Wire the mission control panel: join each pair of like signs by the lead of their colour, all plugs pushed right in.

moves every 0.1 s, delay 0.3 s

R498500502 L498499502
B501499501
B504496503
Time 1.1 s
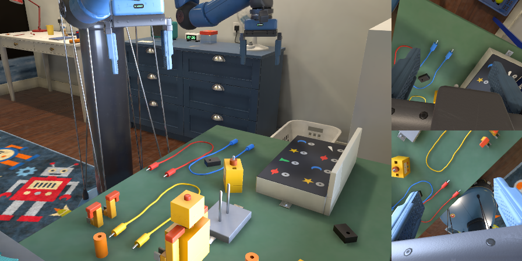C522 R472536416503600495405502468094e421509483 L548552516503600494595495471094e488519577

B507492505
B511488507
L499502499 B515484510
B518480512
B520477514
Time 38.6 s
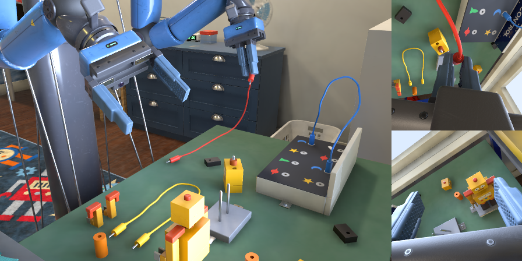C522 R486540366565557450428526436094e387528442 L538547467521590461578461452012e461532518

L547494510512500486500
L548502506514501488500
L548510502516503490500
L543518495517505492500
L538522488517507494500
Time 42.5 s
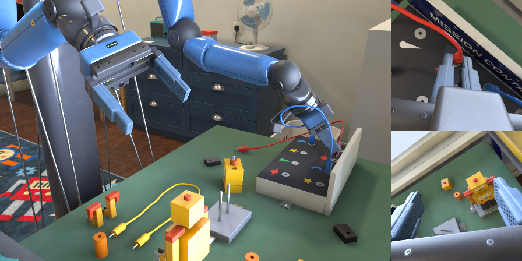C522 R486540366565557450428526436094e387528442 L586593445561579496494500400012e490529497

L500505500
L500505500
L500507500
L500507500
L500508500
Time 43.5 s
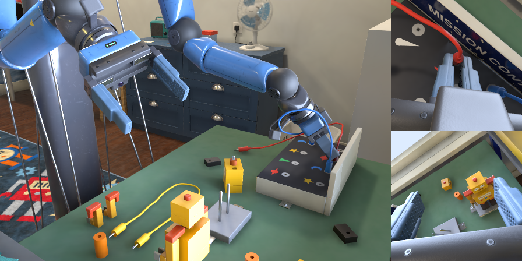C522 R486540366565557450428526436094e387528442 L586596445562578496494500400012e491528496

L500503500500500501518
L500501500500500500500
hold
L499499500
L496493501
L491486501
L484474501
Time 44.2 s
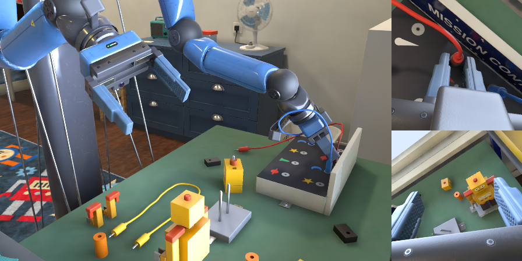C522 R486540366565558450428526436094e387528442 L586597445562578496494500400030e491528497

L477463503
L474458504
L473457505
L473458507
L472458509
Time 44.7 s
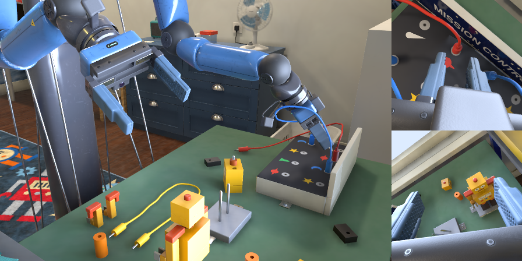C522 R486540366565557450428526436094e387528442 L578583446562578496494499400030e481531503

L467451509
L456441510495503501500
L492496497498501499500 B500500500
B499499500
L489499485489508505500 B498499501
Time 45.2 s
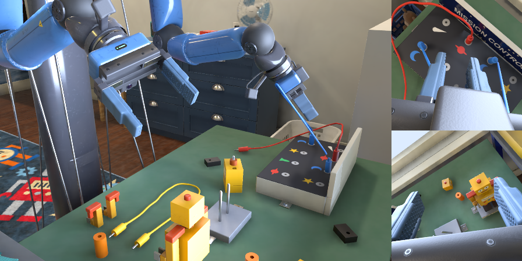C522 R491541365564559450427525436094e388529442 L570569454563578506500508400030e474533510

B499499501
L497503476483513509500
L495496500499500500500 B501501499
hold
L489491504498502501500
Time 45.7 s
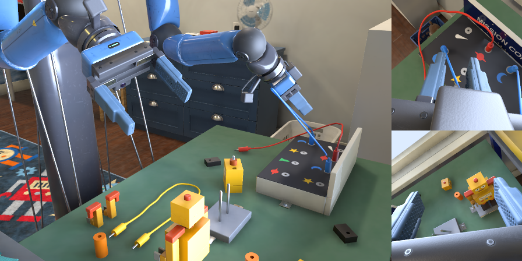C522 R487540366565558450428526436094e387529442 L570570457568571519509518402030e477532505

L495495497
L496496496
L495496496
L494496497
L495496497
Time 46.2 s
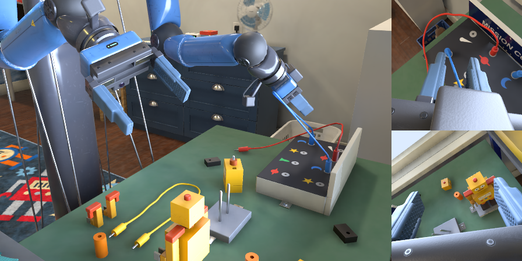C522 R487540366565558450427526436094e387529442 L570569459569568526514523404030e477532505

L496497497
L497497497
L497497497
L497498498
L498497498497503500500
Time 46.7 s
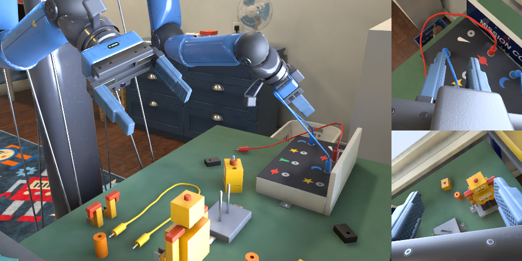C522 R487540366565558450427526436094e387529442 L570570459568569525513522403030e478532505

L503493498498504495500
L509490498499505489500
L511487497500506486500
L510485497500506485500
L509484497501505485500
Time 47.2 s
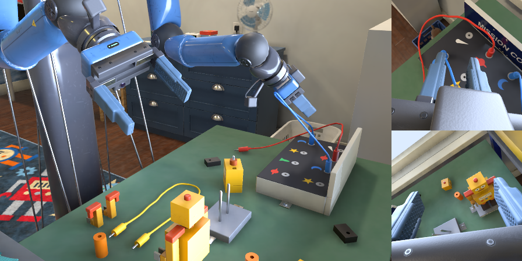C522 R486540366565558450428526436094e387529442 L572569458573565523512521403030e477532506

L507483497501504485500
L506482496501504485500
L504482496502504485500
L502482496502504484500
L501481496502504484500
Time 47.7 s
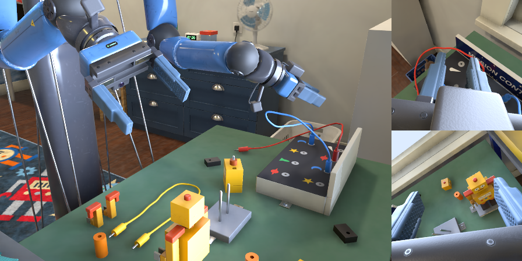C522 R486540366565557450428526436094e387529442 L577560457590541517510520403030e474533509

L501481496502503485500
L500482496502503485500
L499489497501502490500
hold
L500499500
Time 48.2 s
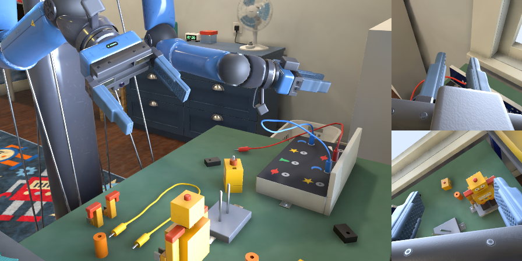C522 R486540366565557450428526436094e387529442 L578550455599512512509521403030e472533511

hold
hold
hold
hold
hold
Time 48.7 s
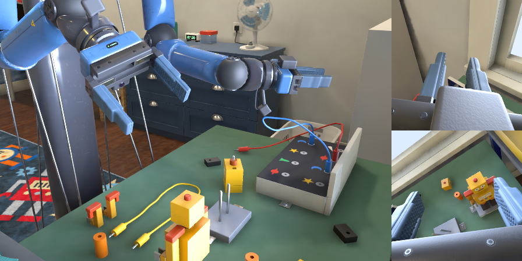C522 R486540366565557450428526436094e387529442 L578548454599506511509521403030e472533511

R500498500 L500497500
R500491500e500492500 L500491500e500492500
R500485500e500484500 L500486500e500484500
R499485500e499482501 L500485500e500483500
R499490501e499489501 L500490500e500489500
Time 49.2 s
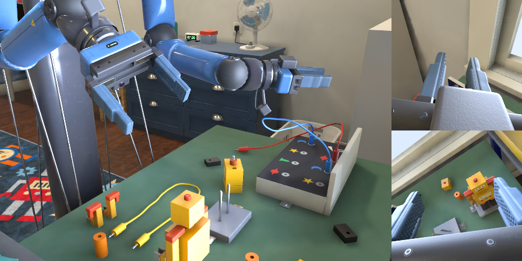C522 R486539366565558450428526436094e387528442 L578547454599506511509521403030e472532511

hold
L500499500
hold
hold
hold
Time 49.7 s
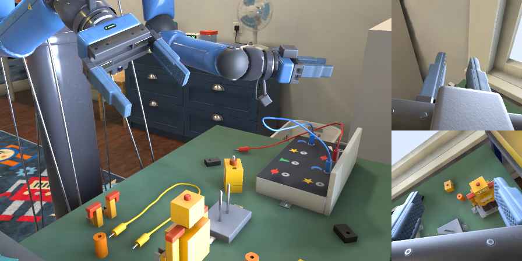C522 R486534366565558450428526436094e387522442 L578542454599506511509521403030e472527511

L496505504499500501500
L491511508498500503500
L487518511494501507500
L484523513490501511500
L483524514489502514500
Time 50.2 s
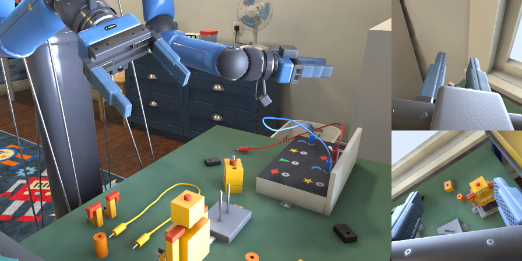C522 R486534366565558450428526436094e387523442 L577544455599508511509520402030e471527513

L484523513490503515500
L485523512492503516500
L485522511494503517500
L486520510496504518500
L487518509498504518500
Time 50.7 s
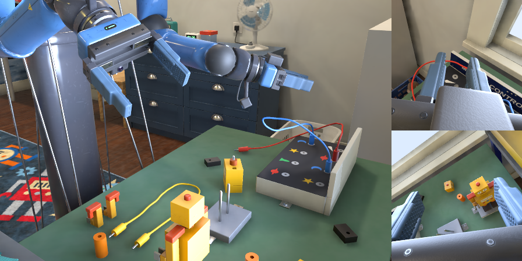C522 R486534366565557450428526436094e387522442 L568556462595532504503504400030e463526523

L487517508499504518500
L487516508499504518500
L487516508500503519500
L488515507501503519500
L489513506501503518500
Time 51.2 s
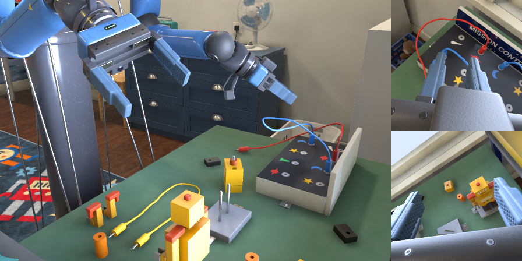C522 R486534366565557450428526436094e387522442 L560567467578562495495498400030e457525526

L488513506502503518500
L489512506502502519500
L489511507502502519500
L489510507503502518500
L489510506503501518500
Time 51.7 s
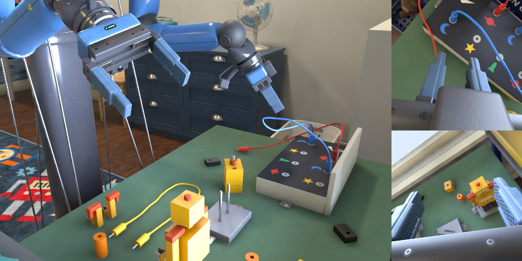C522 R486534366565557450428526436094e387522442 L554575471551585492490497401030e459526521

L489510506503501519500
L489510507503501519500
L490509506503501518500
L490508506503501518500
L490508506503501518500
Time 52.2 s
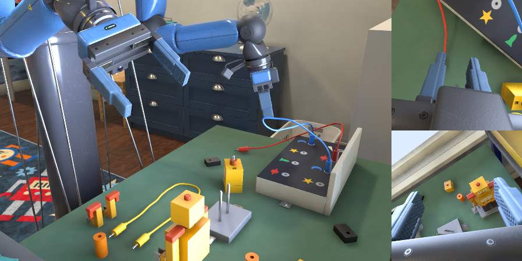C522 R486534366565557450428526436094e387522442 L548581475518598496488498401030e468527515

L490508505503501518500
L490507504503500518500
L491507504503500518500
L491509504503500519500
L492510504503500518500
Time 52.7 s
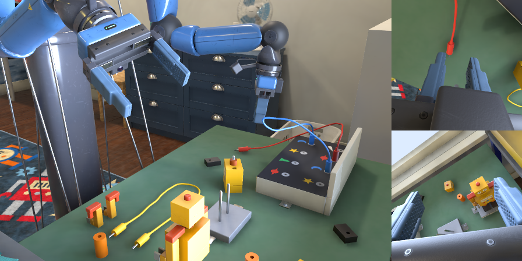C522 R486534366565557450428526436094e387522442 L542585478483599501487499401030e480526510

L492513504503500513500
L493516503502500508500
L495513502
L497508501500500501500
hold
